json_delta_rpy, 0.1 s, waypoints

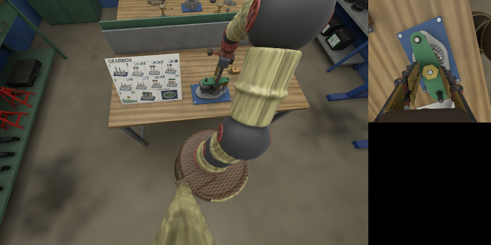R 417 -285 170, 1 0 -100, -76 65 0, 43. Camera 25 162 841, 32 -17 -93, -47 -88 0

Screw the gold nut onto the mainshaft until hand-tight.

{"arm": {"position": {"x": -0.4, "y": 0.0, "z": 0.4}, "rotation": {"roll": -0.6, "pitch": 0.2, "yaw": 49.4}}}
